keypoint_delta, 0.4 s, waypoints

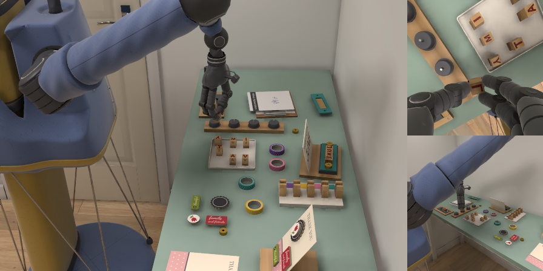R 15 886 1558, -1 100 -1, -65 -2 -76, 14, tips 0 -18 176, 15 20 179, -15 16 177. Base. Camera 985, -2 53 85, 100 4 0

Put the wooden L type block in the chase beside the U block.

R496500614495499483501500522t500503499i500494498m500499500 B500500500
